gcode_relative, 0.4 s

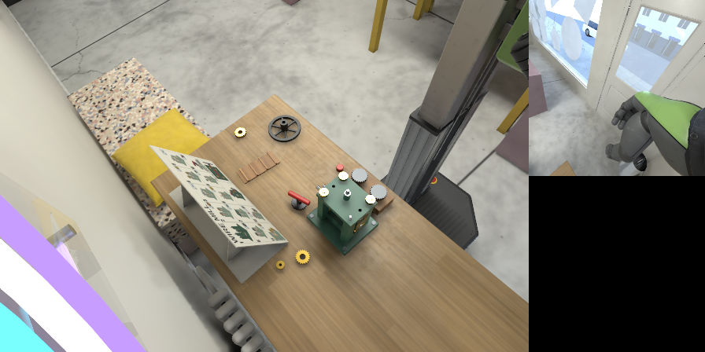R 495 -487 647, -8 20 -98, 92 39 0, 36, tips 15 21 124, 23 72 125, 6 72 126, -10 41 66. Base. Camera 179 -898 1071, -45 24 -86, 63 77 -11

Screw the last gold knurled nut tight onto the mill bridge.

G91 G1 X-33.2 Y-36.2 Z-53.7 A6.5 B3.9 C-0.2 S40.1
M100 (thumb) 0.5 -1.6 1.2
M100 (index) 0.0 2.1 0.0
M100 (middle) 0.0 1.5 0.7
